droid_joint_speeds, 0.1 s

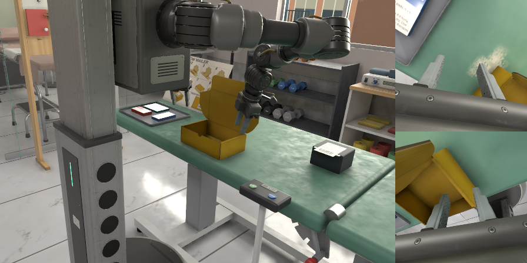R joints 88 35 -112 121 -54 -12 15, 420 -156 134, 2 28 -96, -42 -87 -26, 40. L joints 93 30 -121 122 -66 -26 24, 458 231 128, 23 5 -97, 40 -91 5, 57. Torso joints 727. Base. Camera -526 -882 564, 66 66 -36, 72 -69 5

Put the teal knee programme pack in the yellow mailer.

[-0.11, 0.53, 0.19, -0.31, 0.32, 0.86, 0.02, 0.63, 0.06, 0.62, 0.01, -0.51, 0.19, 0.48, -0.08, 0.32, -0.005, 0.000, 0.000, 0.00]
